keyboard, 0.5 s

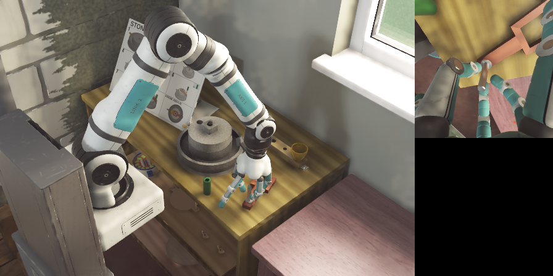R 124 1134 1062, -7 100 -5, 85 3 -53, 24, tips 0 -20 147, 108 -35 133, 11 16 146, -12 16 146, -110 -36 131. Base. Camera 1199, 0 66 76, 100 0 0

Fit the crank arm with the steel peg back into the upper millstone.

> f22 w1 k2 q2 l2 index 3 -1 -3 little -1 0 -1
